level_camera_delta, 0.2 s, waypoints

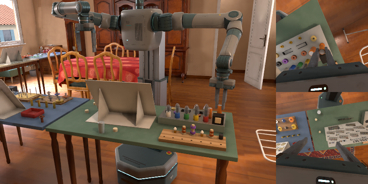R -337 159 1480, 0 100 0, 81 0 -58, 128. L 463 473 1218, 0 100 0, 79 0 -61, 25. Base. Camera 1394, -1 29 96, 100 2 0

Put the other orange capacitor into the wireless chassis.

R500500500500500500500 L501516500500500500475 B500500500
